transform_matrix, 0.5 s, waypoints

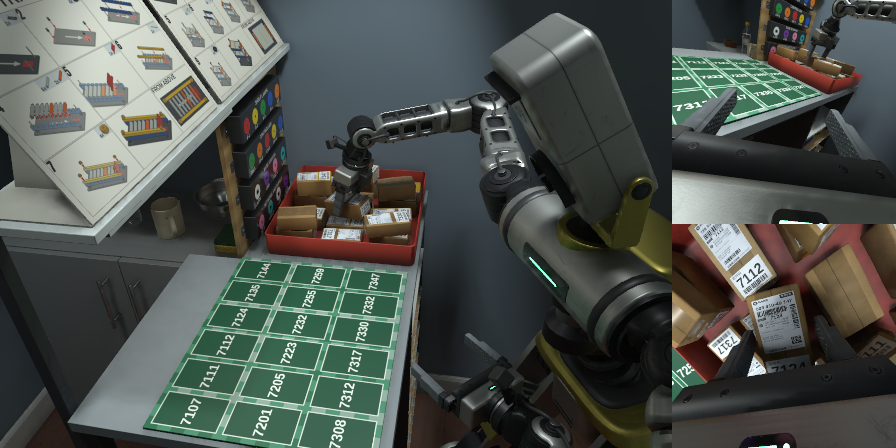R 276 -587 75, 17 -17 -97, -72 -69 -1, 72. L 243 -37 78, 33 -94 0, -94 -33 0, 110. Base. Camera 546 568 783, -17 -82 -54, -97 23 -5
right matrix: 0.670 -0.723 0.170 0.276 -0.703 -0.691 -0.168 -0.587 0.239 -0.007 -0.971 0.075; gripper: 0.072
left matrix: 0.002 -0.944 0.331 0.243 -0.005 -0.331 -0.944 -0.037 1.000 0.000 -0.005 0.078; gripper: 0.110
base: 0.000 0.000 0.000

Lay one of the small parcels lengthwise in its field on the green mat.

right matrix: 0.670 -0.723 0.169 0.276 -0.703 -0.691 -0.168 -0.587 0.239 -0.007 -0.971 0.078; gripper: 0.048
left matrix: 0.003 -0.944 0.331 0.243 -0.005 -0.331 -0.944 -0.037 1.000 0.001 -0.006 0.078
